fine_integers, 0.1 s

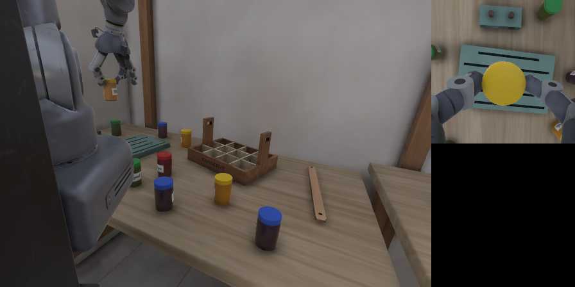R 662 132 305, 25 29 -92, 84 -53 6, 42, tips 0 -33 176, 30 95 176, 0 32 177, -30 97 176. Base. Camera -227 -222 364, 94 -8 -33, -7 -100 5
66213,13220,30498,-25817,-14445,-5538,4233,0,-3349,17550,3034,9506,17606,0,3213,17743,-3034,9673,17584,0,0,0

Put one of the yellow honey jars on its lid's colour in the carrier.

65904,7827,30584,-25845,-14451,-5488,2781,0,-811,16680,3034,9466,17624,0,-500,16343,-3034,9618,17611,-3,0,3
